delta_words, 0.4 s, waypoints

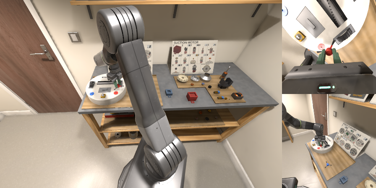R -167 552 606, 0 100 0, 56 0 83, 23. Base. Camera 683, 0 73 68, 100 0 0

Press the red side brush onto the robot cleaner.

R left 18 down 19 near 28 ccw 7 close 22
